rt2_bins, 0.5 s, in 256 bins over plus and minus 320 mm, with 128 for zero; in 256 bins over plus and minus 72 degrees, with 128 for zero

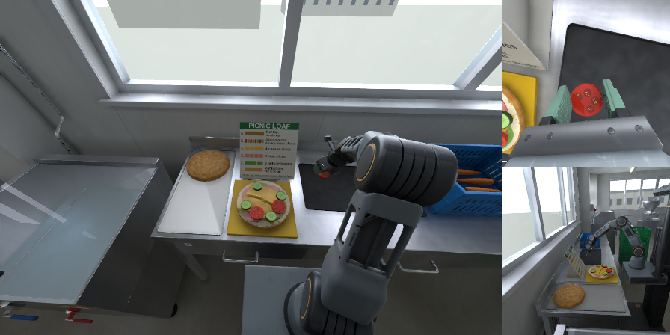R 558 -128 99, 39 12 -91, 34 -94 2, 51. Base. Camera 21 170 648, 70 3 -72, 4 -100 0

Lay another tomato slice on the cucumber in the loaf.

0 111 181 128 128 128 152 118 128 128 128
